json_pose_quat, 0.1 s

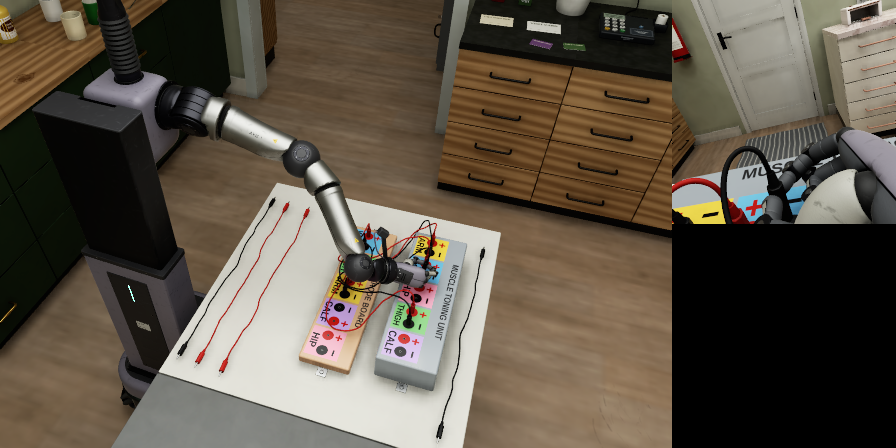R 49 -775 105, 86 -25 -44, -30 -95 -5, 2, tips 17 28 90, 16 47 91, 6 38 52, -8 37 47. Base. Camera -942 -895 1185, 68 25 -69, 35 -94 1
{"arm": {"position": [0.049, -0.775, 0.105], "rotation": [0.061, 0.837, -0.143, 0.525], "gripper": 0.002, "thumb": [0.017, 0.028, 0.090], "index": [0.016, 0.047, 0.091], "middle": [0.006, 0.038, 0.052], "ring": [-0.008, 0.037, 0.047]}, "base": [0.000, 0.000, 0.000]}

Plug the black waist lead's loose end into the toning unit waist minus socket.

{"arm": {"position": [0.050, -0.781, 0.106], "rotation": [0.062, 0.836, -0.143, 0.526], "gripper": 0.000, "thumb": [0.016, 0.039, 0.085], "index": [0.018, 0.035, 0.084], "middle": [0.006, 0.038, 0.053]}}
